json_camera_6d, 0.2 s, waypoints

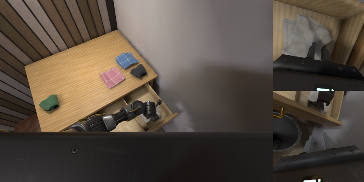R 193 273 681, 1 -8 100, 45 -89 -8, 34. L 116 176 859, 21 35 91, 54 74 -41, 20. Base. Head 0 62. Camera 1577, 0 -47 -88
{"right": {"position": [0.193, 0.273, 0.681], "rotation": [-0.891, -0.453, -0.022, 0.454, -0.888, -0.075], "gripper": 0.034}, "left": {"position": [0.116, 0.176, 0.859], "rotation": [0.815, -0.578, 0.032, 0.538, 0.737, -0.410], "gripper": 0.020}, "base": [0.000, 0.000, 0.000], "head": [0.000, 1.082]}

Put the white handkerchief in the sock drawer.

{"right": {"position": [0.193, 0.273, 0.681], "rotation": [-0.891, -0.453, -0.022, 0.453, -0.888, -0.075], "gripper": 0.034}, "left": {"position": [0.120, 0.179, 0.849], "rotation": [0.818, -0.575, 0.029, 0.538, 0.746, -0.393], "gripper": 0.026}, "base": [0.000, 0.000, 0.000], "head": [0.000, 1.081]}
